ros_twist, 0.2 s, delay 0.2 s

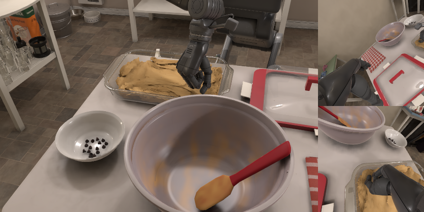R 611 33 37, -13 30 -95, 87 -42 -25, 0, tips 34 63 106, 20 42 63, 5 41 65, -10 37 59, -22 37 54. L 459 402 319, 0 0 -100, -100 0 0, 96, tips 15 12 123, 21 -106 124, 4 -106 125, -13 -107 122, -28 -104 102. Base. Camera 1280 255 558, -68 -37 -64, -44 90 -6

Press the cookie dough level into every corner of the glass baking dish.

right_twist: {linear: {x: -0.005, y: 0.018, z: -0.025}, angular: {x: 0.00, y: -0.01, z: 0.00}}
right_gripper: {position: 0.000}
right_thumb: {thumb_x: -0.002, thumb_y: 0.002, thumb_z: -0.005}
right_index: {index_x: 0.000, index_y: 0.000, index_z: 0.000}
right_middle: {middle_x: 0.000, middle_y: 0.000, middle_z: 0.000}
right_ring: {ring_x: 0.000, ring_y: 0.000, ring_z: 0.000}
right_little: {little_x: 0.000, little_y: 0.000, little_z: 0.000}
left_twist: {linear: {x: -0.008, y: -0.005, z: 0.005}, angular: {x: 0.00, y: -0.01, z: 0.00}}
left_gripper: {position: 0.096}
left_thumb: {thumb_x: 0.000, thumb_y: 0.000, thumb_z: 0.000}
left_index: {index_x: 0.000, index_y: 0.000, index_z: 0.000}
left_middle: {middle_x: 0.000, middle_y: 0.000, middle_z: 0.000}
left_ring: {ring_x: 0.000, ring_y: 0.000, ring_z: 0.000}
left_little: {little_x: 0.000, little_y: 0.000, little_z: 0.000}
cmd_vel: {linear: {x: -0.001, y: -0.001}, angular: {z: 0.00}}
